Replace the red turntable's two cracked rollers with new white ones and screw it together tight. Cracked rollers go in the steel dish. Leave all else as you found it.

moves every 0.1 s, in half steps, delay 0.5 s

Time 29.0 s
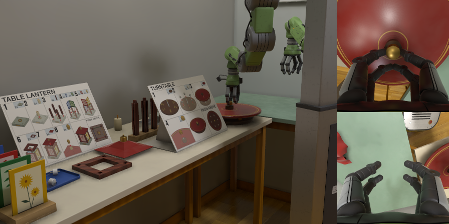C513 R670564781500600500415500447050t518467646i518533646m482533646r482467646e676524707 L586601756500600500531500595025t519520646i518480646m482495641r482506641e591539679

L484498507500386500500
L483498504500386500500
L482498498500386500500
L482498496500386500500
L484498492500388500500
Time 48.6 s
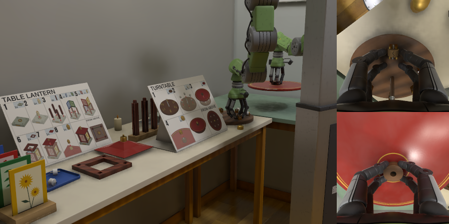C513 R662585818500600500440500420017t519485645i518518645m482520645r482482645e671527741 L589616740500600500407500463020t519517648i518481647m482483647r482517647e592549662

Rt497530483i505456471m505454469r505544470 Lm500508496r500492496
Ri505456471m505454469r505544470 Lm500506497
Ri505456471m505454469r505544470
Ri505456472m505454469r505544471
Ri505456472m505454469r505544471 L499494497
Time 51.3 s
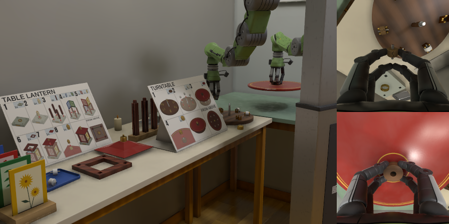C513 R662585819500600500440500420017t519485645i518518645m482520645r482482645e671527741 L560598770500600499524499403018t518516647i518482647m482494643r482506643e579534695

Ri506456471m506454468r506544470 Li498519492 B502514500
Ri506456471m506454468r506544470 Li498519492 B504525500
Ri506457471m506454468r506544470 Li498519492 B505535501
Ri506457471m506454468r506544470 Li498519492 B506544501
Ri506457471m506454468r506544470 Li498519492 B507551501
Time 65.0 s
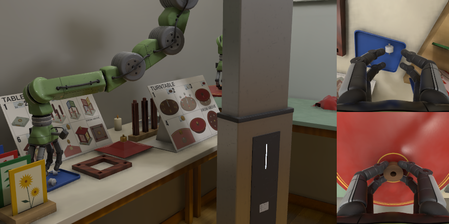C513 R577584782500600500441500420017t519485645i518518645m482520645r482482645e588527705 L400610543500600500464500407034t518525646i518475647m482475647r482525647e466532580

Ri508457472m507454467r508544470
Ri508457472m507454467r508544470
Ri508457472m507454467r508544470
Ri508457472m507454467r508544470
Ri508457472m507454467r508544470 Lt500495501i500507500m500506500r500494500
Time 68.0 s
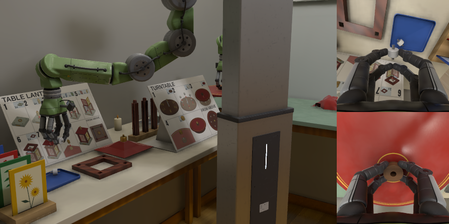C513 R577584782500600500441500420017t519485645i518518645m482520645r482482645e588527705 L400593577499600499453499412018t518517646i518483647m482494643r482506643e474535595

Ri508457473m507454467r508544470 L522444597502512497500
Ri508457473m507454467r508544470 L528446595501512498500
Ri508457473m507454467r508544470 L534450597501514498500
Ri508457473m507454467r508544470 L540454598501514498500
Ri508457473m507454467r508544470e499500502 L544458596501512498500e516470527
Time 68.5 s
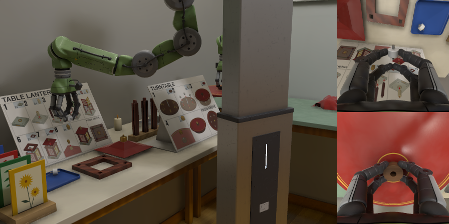C513 R577584782500600500441500420017t519485645i518518645m482520645r482482645e588527705 L403579604499600499444499417018t518517646i518483647m482494643r482506643e479532604

Ri508457473m507454467r508544470 L548466596501512498500
Ri508457473m507454467r508544470 L553474597501512498500
Ri508457473m507454467r508544470 L555482596503512499500
Ri508457473m507454467r508544470 L555488596503512499500
Ri508457473m507454467r508544470 L557496597501514498500
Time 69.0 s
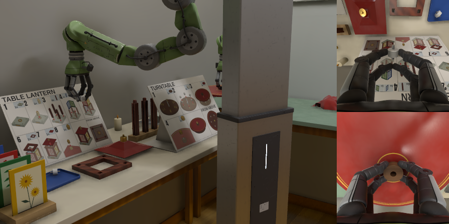C513 R578584782500600500441500420017t519485645i518518645m482520645r482482645e588528705 L412565633499600499434499425018t518517646i518483647m482494643r482506643e484525613

Ri508457473m507454467r508544470 L557500597501514498500
Ri508457473m507454467r508544470 L556506594501512498500
Ri508457473m507454467r508544470 L556512594503512499500
Ri508457473m507454467r508544470 L556516594503512499500t500488496i500519493
Ri508457473m507454467r508544470 L555520596503512499500
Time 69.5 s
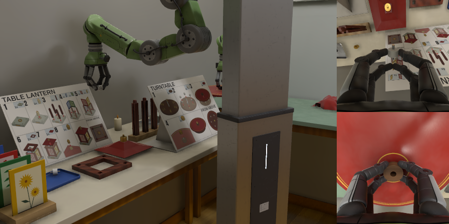C513 R578584782500600500441500420017t519485645i518518645m482520645r482482645e588528705 L427561660499600499425499433018t518517646i518483647m482494643r482506643e488523620

Ri508457473m507454467r508544470 L554526595503512499500
Ri508457473m507454467r508544470 L554532591503514499500
Ri508457473m507454467r508544470 L554538586503514499500
Ri508457473m507454467r508544470 L554546583503512499500
Ri508457473m507454467r508544470 L556550580503512499500
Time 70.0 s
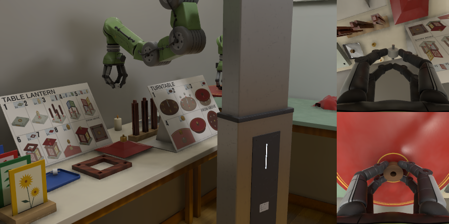C513 R578584782500600500441500420017t519485645i518518645m482520645r482482645e588528705 L442564686499600499418499442018t518518647i518483647m482494643r482506643e489526630

Ri508457473m507454467r508544470 L557552578503512499500
Ri508457473m507454467r508544470 L558552577503512499500
Ri508457473m507454467r508544470 L556548576503512499500
Ri508457473m507454467r508544470 L549540569504510500500
Ri508457473m507454467r508544470 L539528555504508500500
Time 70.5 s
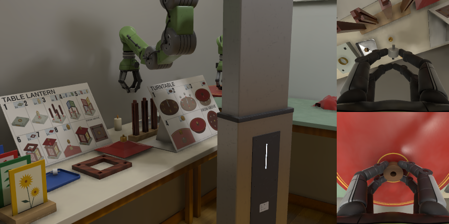C513 R578584782500600500441500420017t519485645i518518645m482520645r482482645e588528705 L456576710500600499412499452018t518518647i518484647m482494643r482506643e491531643

Ri508457473m507454467r508544470 L525516532
Ri508457473m507454467r508544470 L510504511
Ri508457473m507454467r508544470
Ri508457473m507454467r508544470
Ri508457473m507454467r508544470
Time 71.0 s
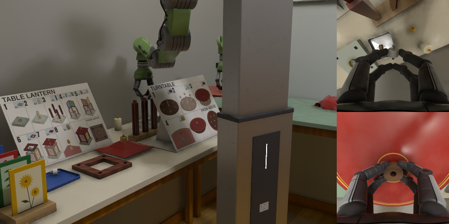C513 R578585782500600500441500420017t519485645i518518645m482520645r482482645e588528705 L470588729500600499408499461018t518518647i518484647m482494643r482506643e494530656

Ri508457473m507454467r508544470
Ri508457473m507454467r508544470
Ri508457473m507454467r508544470 L498498496
Ri508457473m507454467r508544470 L496498495
Ri508457473m507454467r508544470
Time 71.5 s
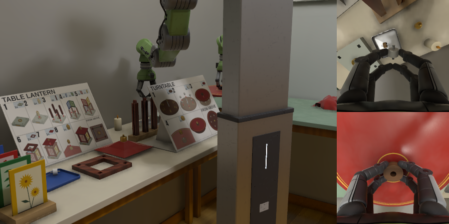C513 R578584782500600500441500420017t519485645i518518645m482520645r482482645e588528705 L472588731500600500408500462018t518518647i518484647m482494643r482506643e495530657

Ri508457473m507454467r508544470
Ri508457473m507454467r508544470
Ri508457473m507454467r508544470
Ri508457473m507454467r508544470 B500496500
Ri508457473m507454467r508544470 B500489500
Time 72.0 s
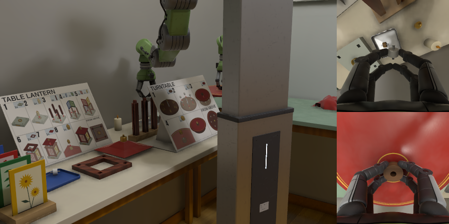C513 R578585782500600500441500420017t519485645i518518645m482520645r482482645e588528705 L471588731500600500408500462018t518518647i518484647m482494643r482506643e494530657

Ri508457473m507454467r508544470 B499480500
Ri508457473m507454466r508544470 B499472500
Ri508457473m507454466r508544470 B499465500
Ri508457473m507454466r508544470 B499458500
Ri508457473m507454466r508544470 B498452500
Ri508457473m507454466r508544470 B498448500
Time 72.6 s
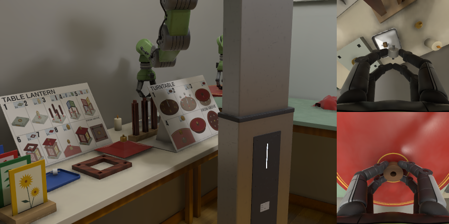C513 R579584783501600500441501420017t519485645i518518645m482520645r482482645e592528707 L473589732500600500408500461018t518518647i518484647m482494643r482506643e498530659

Ri508457473m507454466r508544470 B498445500
Ri508457473m507454466r508544470 B498442500
Ri508457473m507454466r508544470 B498440500
Ri508457473m507454466r508544470 B498440500
Ri508457473m507454466r508544470 B498442500
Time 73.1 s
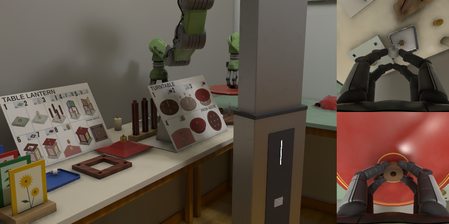C513 R599584794500600500441500420017t519485645i518518645m482520645r482482645e611528719 L492589744500600500408500461018t518518647i518484647m482494643r482506643e518530671

Ri508457473m507454466r508544470 B498444500
Ri508457473m507454466r508544470 B498447500
Ri508457473m507454466r508544470 B498451500
Ri508457473m507454466r508544470 B499457500
Ri508457473m507454466r508544470 B499464500
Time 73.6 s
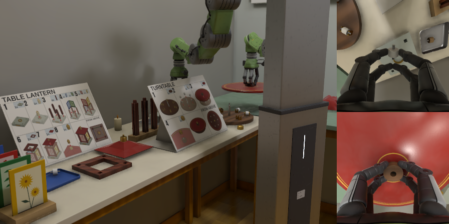C513 R626585810500600500441500420017t519485645i518518645m482520645r482482645e639528735 L520588760500600500408500461018t518518647i518484647m482494643r482506643e545530687

Ri508457473m507454466r508544470 B499471500
Ri508457473m507454466r508544470 B499478500
Ri508457473m507454466r508544470 B500486500
Ri508457473m507454466r508544470
Ri508457473m507454466r508544470
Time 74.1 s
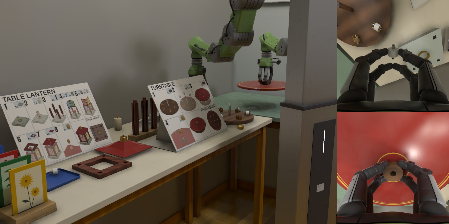C513 R647585823500600500441500420017t519485645i518518645m482520645r482482645e657528745 L541588772500600500408500461018t518518647i518484647m482494643r482506643e563530697

Ri508457473m507454466r508544470
Ri508457473m507454466r508544470
Ri508457473m507454466r508544470
Ri508457473m507454466r508544470
Ri508457473m507454466r508544470
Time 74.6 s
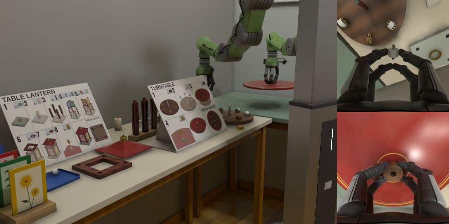C513 R656585828500600500441500420017t519485645i518518645m482520645r482482645e666528750 L549588777500600500408500461018t518518647i518484647m482494643r482506643e572530702

Ri508457473m507454466r508544470
Ri508457473m507454466r508544470
Ri508457473m507454466r508544470
Ri508457473m507454466r508544470 L503498492
Ri508457473m507454466r508544470 L517498480
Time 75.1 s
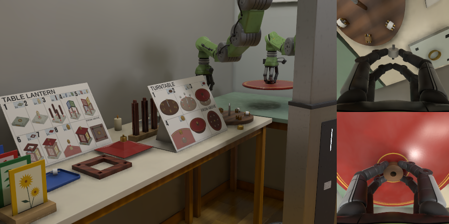C513 R655584828500600500441500420017t519485645i518518645m482520645r482482645e666528751 L549588777500600500408500461018t518518647i518484647m482494643r482506643e572530703

Ri508457473m507454466r508544470 L534500465
Ri508457473m507454466r508544470 L552502448
Ri508457473m507454466r508544470 L567504436500502500500
Ri508457473m507454466r508544470 L571506429
Ri508457473m507454466r508544470 L572506427
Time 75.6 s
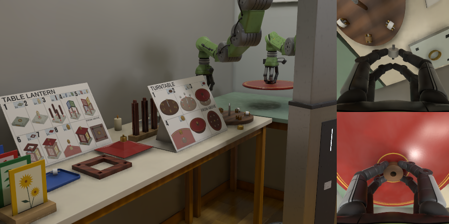C513 R655584828500600500441500420017t519485645i518518645m482520645r482482645e666528751 L549589777500600500408500461018t518518647i518484647m482494643r482506643e572530702

Ri508457473m507454466r508544470 L572506427498502499500
Ri508457473m507453466r508544470 L574508428
Ri508457473m507453466r508544470 L573514430
Ri508457473m507453466r508544470 L568520434
Ri508457473m507454466r508544470 L553532446
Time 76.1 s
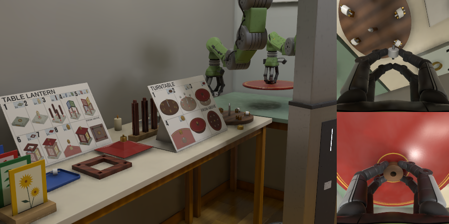C513 R656584828500600500441500420017t519485645i518518645m482520645r482482645e666528751 L565590762499600501407500462018t518518647i518484647m482494643r482506643e582540684

Ri508457473m507453466r508544470 L539544461
Ri508457473m507453466r508544470 L525554475499502497500
Ri508457473m507453466r508544470 L512556484
Ri508457473m507453466r508544470 L505552492
Ri508457473m507453466r508544470 L502544494
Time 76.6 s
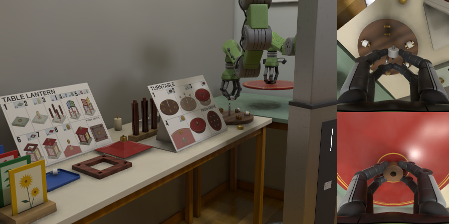C513 R655584828500600500441500420017t519485645i518518645m482520645r482482645e665528751 L582593745499600501407500463018t518518647i518484647m482494643r482506643e587545669

Ri508457473m507453466r508544470 L500524496
R500492496i508457474m507453466r508544470 L499506497
Ri508457474m507453466r508544470
Ri508457473m507453466r508544470
Ri508457473m507453466r508544470
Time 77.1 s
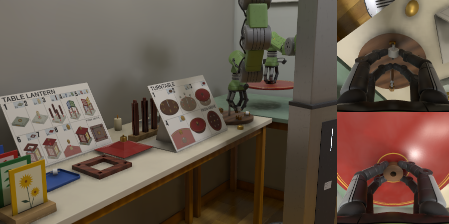C513 R655584828500600500441500420017t519485645i518518645m482520645r482482645e665528751 L589608739500600500407500464018t518518647i518484647m482494643r482506643e588549662

Ri508457473m507453466r508544470
Ri508457473m507453466r508544470
Ri508457473m507453466r508544470
Ri508457473m507453466r508544470
Ri508457473m507453466r508544470
Ri508457473m507453466r508544470 L500500496
Ri508457473m507453466r508544470 L499508497
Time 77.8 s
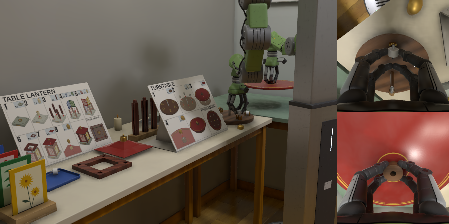C513 R655584828500600500441500420017t519485645i518518645m482520645r482482645e665528751 L589610740500600500407500464018t518518647i518484647m482494643r482506643e588549662

Ri508457473m507453466r508544470 L501516498
Ri508457473m507453466r508544470 L501518498
Ri508457473m507453466r508544470 L499516497
Ri508457473m507453466r508544470
Ri508457473m507453466r508544470
Ri508457473m507453466r508544470
Ri508457473m507453466r508544470
Ri508457473m507453466r508544470 L499500497
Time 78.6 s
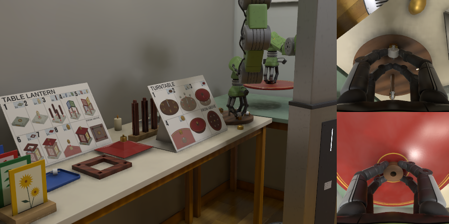C513 R655584828500600500441500420017t519485645i518518645m482520645r482482645e665528751 L589613740500600500407500464018t518518647i518484647m482494643r482506643e588550662

Ri508457473m507453466r508544470 L499506497
Ri508457473m507453466r508544470 L499512497
Ri508457473m507453466r508544470
Ri508457473m507453466r508544470 L500502496
Ri508457473m507453466r508544470
Ri508457473m507453466r508544470
Ri508457473m507453466r508544470 Lt500491497i500514495m500504498r500496498
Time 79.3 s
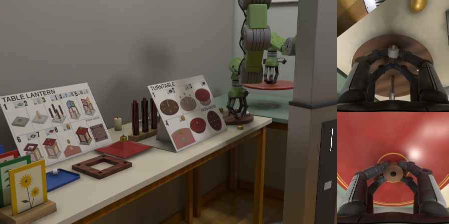C513 R655584828500600500441500420017t519485645i518518645m482520645r482482645e665528751 L589615740500600500407500464018t518518647i518484647m482494643r482506643e588550662

Ri508457473m507453466r508544470 Lt500497499i500505498m500502499r500498499
Rt497530483i508457473m507453466r508544470 Lt500501500i500499500m500499500r500501500
Ri508457473m507453466r508544470 Lt500501500i500499500m500499500r500501500
Ri508457473m507453466r508544470 Lt500502500i500498500m500498500r500502500
Ri508457473m507453466r508544470 Lt500502500i500498500m500498500r500502500
Ri508457473m507453466r508544470 Lt500505500i500495500m500492501r500508501
Ri508457473m507453466r508544470 Li500494499m500487502r500512502
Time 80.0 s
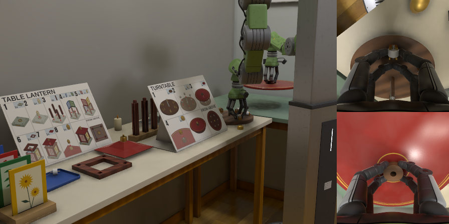C513 R655584828500600500441500420017t519485645i518518645m482520645r482482645e665528751 L589616740500600500407500464019t518518647i518483647m482494643r482506643e588550662

Ri508457473m507453466r508544470 Li500496500m500488503r500512503
Ri508457473m507453466r508544470 Lm500491502r500509502
Ri508457473m507453466r508544470
Ri508457473m507453466r508544470 Lm500497501r500503501
Ri508457473m507453466r508544470
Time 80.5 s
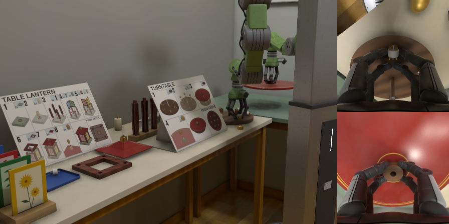C513 R655584828500600500441500420017t519485645i518518645m482520645r482482645e665528751 L589616740500600500407500464029t518523647i518478647m482488644r482512644e588550662

Ri508457473m507453466r508544470
Ri508457473m507453466r508544470
Ri508457473m507453466r508544470 L499494497t500501500i500499500m500498500r500502500
Ri508457473m507453466r508544470 L499474497
Ri508457473m507453465r508544470 L498450499
Ri508457473m507453465r508544470 L495430504
Ri508457473m507453465r508544470 L492420516
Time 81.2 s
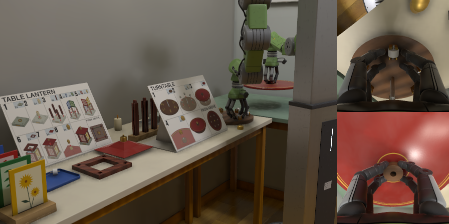C513 R655584828500600500441500420017t519485645i518518645m482520645r482482645e665528751 L589616740500600500407500464033t518525647i518475647m482476647r482524647e588550662

Ri508457473m507453465r508544470 L484424537
Ri508457473m507453465r508544470 L475434558
Ri508457473m507453465r508544470 L467454579
Ri508457473m507453465r508544470 L461474591
Ri508457473m507453465r508544470 L458488597
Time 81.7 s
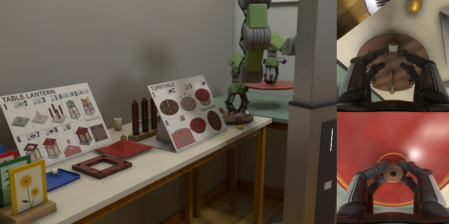C513 R655584828500600500441500420017t519485645i518518645m482520645r482482645e665528751 L588604741500600500407501464035t518526647i518475647m482474647r482526647e588548664

Ri508457473m507453465r508544470 L459496595
Ri508457473m507453465r508544470 L460504590
Ri508457473m507453465r508544470 L464514584
Ri508457473m507453465r508544470 L473530561
Ri508457473m507453465r508544470 L484546537
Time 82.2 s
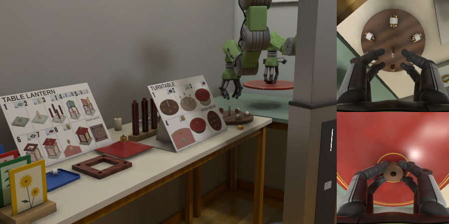C513 R655584828500600500441500420017t519485645i518518645m482520645r482482645e665528751 L582592758501600500407500464035t518526647i518475647m482474647r482526647e586542682

Ri508457473m507453465r508544470 L493552515
Ri508457473m507453465r508544470 L496546502
Ri508457473m507453465r508544470 L499528497
Ri508457473m507453465r508544470 L500510496
Ri508457473m507453465r508544470
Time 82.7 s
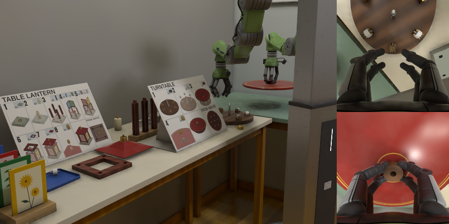C513 R655585828500600500441500420017t519485645i518518645m482520645r482482645e666528750 L572597782501600498407500464035t518526647i518475647m482474647r482526647e581531707

Ri508457473m507453465r508544470
Ri508457473m507453465r508544470
Ri508457473m507453465r508544470
Ri508457473m507453465r508544470
Ri508457473m507453465r508544470
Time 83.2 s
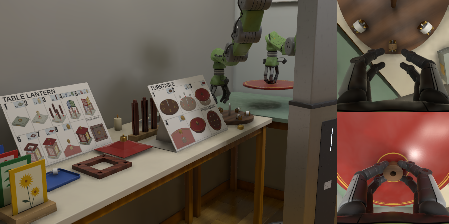C513 R655584828500600500441500420017t519485645i518518645m482520645r482482645e666528750 L571605784500600500407500464035t518526647i518475647m482474647r482526647e581531708

Rt497530482i508457473m507453465r508544470
Ri508457473m507453465r508544470
Ri508457473m507453465r508544470
Ri508457473m507453465r508544470
Ri508457473m507453465r508544470 L500496496
Ri508457473m507453465r508544470
Ri508457473m507453465r508544470
Ri508457473m507453465r508544470
Ri508457473m507453465r508544470
Ri508457473m507453465r508544470
Ri508457473m507453465r508544470 L500504496
Ri508457473m507453465r508544470 L500518496
Ri508457473m507453465r508544470 L500528496
Ri508457473m507453465r508544470 L499532494
Ri508457473m507453465r508544470 L499532497
Ri508457473m507453465r508544470 L498530496
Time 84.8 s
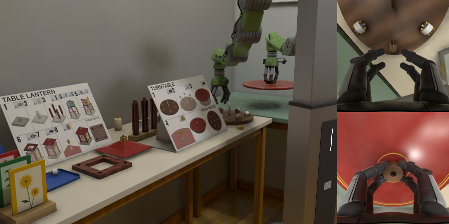C513 R655584828500600500441500420017t519485645i518518645m482520645r482482645e666528751 L571606784500600500407500464035t518526647i518475647m482474647r482526647e581531707

Ri508457473m507453465r508544470 L499520494
Ri508457473m507453465r508544470
Ri508457473m507453465r508544470 L500498496
Ri508457473m507453465r508544470
Ri508457473m507453465r508544470
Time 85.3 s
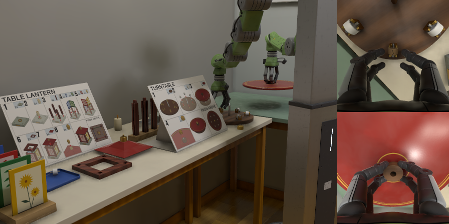C513 R655584828500600500441500420017t519485645i518518645m482520645r482482645e666528750 L571614784500600500407500464035t518526647i518475647m482474647r482526647e581530710

Ri508457473m507453465r508544470 Lt500493500i500507500m500506500r500494500
Ri508457473m507453465r508544470 Lt500488500i500512500m500511500r500489500
Ri508457473m507453465r508544470 Lt500488500i500512500m500512500r500488500
Ri508457473m507453465r508544470 Lt500496498i500506498m500505498r500495498
Ri508457473m507453465r508544470 Lt500493496i500511495m500507496r500493496
Ri508457473m507453465r508544470 Lt500489494i500517492m500511494r500489494
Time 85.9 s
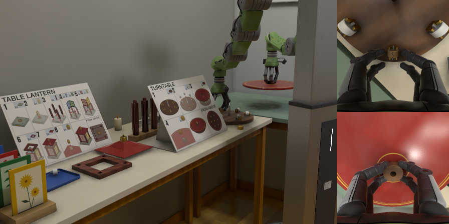C513 R655584828500600500441500420017t519485645i518518645m482520645r482482645e666528751 L571616784500600500407500464035t518525647i518475647m482474647r482526647e581530710

Ri508457473m507453465r508544470 Lt500488495i500517493m500511496r500489496
Ri508457473m507453465r508544470 Lt500488495i500517493
Ri508457473m507453465r508544470 Lt500488496
Ri508457473m507453465r508544470
Ri508457473m507453465r508544470
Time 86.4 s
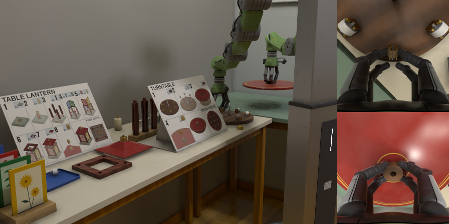C513 R655584828500600500441500420017t519485645i518518645m482520645r482482645e666528751 L571616784500600500407500464019t518517647i518482647m482488644r482512644e581530710

Ri508457473m507453465r508544470 L500484496
Ri508457473m507453465r508544470 L498460496500498500500
Ri508457473m507453465r508544470 L488444493502486501500
Ri508457473m507453465r508544470 L474440486500464500500
Ri508457473m507453465r508544470 L461450480498446499500
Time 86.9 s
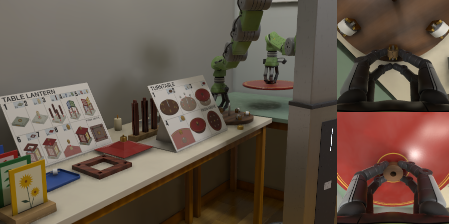C513 R655584828500600500441500420017t519485645i518518645m482520645r482482645e666528751 L571616784500600500407500464018t518517647i518483647m482494642r482506642e581530710

Ri508457473m507453465r508544470 L452468479498434499500
Ri508457473m507453465r508544470 L448486477500430500500
Ri508457473m507453465r508544470 L448492477500428500500
Ri508457473m507453465r508544470 L448492477499430502500
Ri508457473m507453465r508544470 L450492478497430501500
